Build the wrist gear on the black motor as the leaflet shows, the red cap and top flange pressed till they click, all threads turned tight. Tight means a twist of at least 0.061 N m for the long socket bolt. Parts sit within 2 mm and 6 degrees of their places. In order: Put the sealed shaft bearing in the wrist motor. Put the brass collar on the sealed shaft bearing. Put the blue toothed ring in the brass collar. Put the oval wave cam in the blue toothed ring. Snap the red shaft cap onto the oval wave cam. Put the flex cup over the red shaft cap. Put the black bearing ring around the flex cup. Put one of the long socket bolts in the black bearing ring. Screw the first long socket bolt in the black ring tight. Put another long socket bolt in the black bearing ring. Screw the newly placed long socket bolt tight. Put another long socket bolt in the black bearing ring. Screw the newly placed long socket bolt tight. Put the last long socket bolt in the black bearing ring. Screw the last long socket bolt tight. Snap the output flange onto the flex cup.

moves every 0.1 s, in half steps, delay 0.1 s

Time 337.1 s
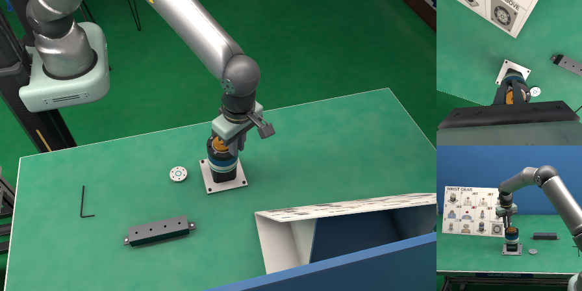C552 R510671380500600500434500425012e446574431

R503500506500388500500
R500500506500396500500
R499500504500438500500
R500500500500488500488
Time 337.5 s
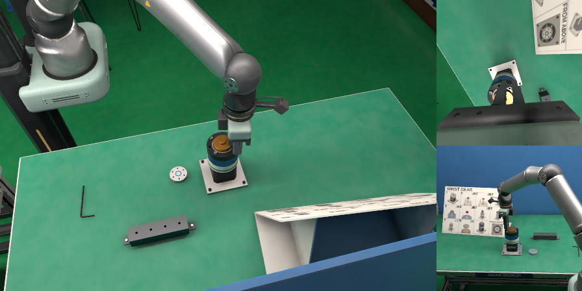C552 R511671382500600500506500400012e443574427

R500500497500544500500
R500500494500590500500
R500498494500610500500
R497500494500612500500
